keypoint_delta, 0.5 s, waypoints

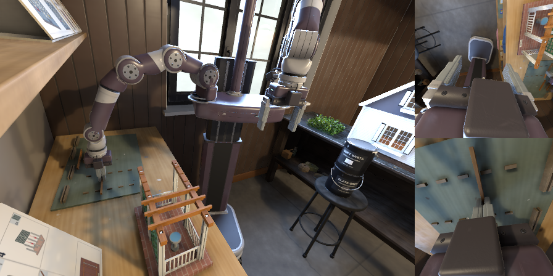R -400 575 641, -1 100 0, -92 -1 -40, 5. L 238 205 524, 0 100 0, -99 0 -14, 94. Base. Camera 1448, 5 46 89, 99 -11 0

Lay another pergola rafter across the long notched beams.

R569349455490499505513500492 L501500500 B500500500
